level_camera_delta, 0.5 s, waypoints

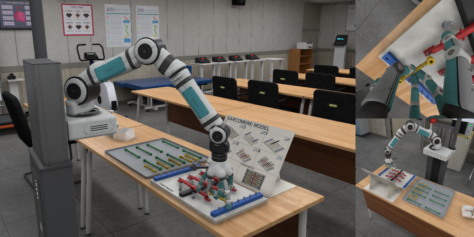R 153 618 1238, 0 100 0, 82 0 57, 6, tips 0 -11 146, 89 -29 145, 6 9 146, -6 10 145, -89 -29 145. Base. Camera 1404, 0 24 97, 100 1 0

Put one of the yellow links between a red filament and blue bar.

R498500502500500500503t500525481i500500500m489477482r510481486l500500500 B500500500
